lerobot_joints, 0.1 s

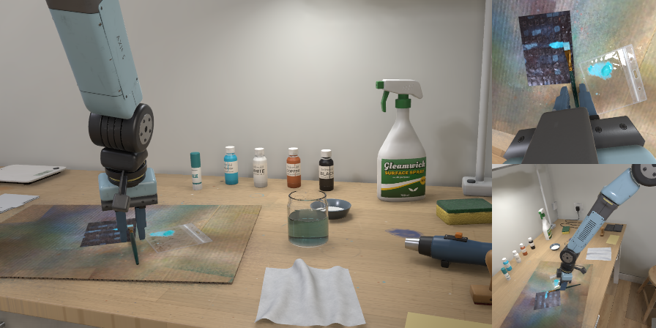R joints 4 44 14 102 0 18 -31, 879 124 30, 28 20 -94, 59 -81 0, 22. Camera 124 -386 357, 91 34 -23, 34 -94 -5
{"j1.pos": 3.6, "j2.pos": 43.6, "j3.pos": 14.3, "j4.pos": 101.8, "j5.pos": -0.1, "j6.pos": 18.0, "j7.pos": -30.5, "grip.pos": 23}

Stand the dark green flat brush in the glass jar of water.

{"j1.pos": 3.6, "j2.pos": 44.1, "j3.pos": 14.3, "j4.pos": 101.8, "j5.pos": -0.2, "j6.pos": 17.5, "j7.pos": -30.6, "grip.pos": 23}
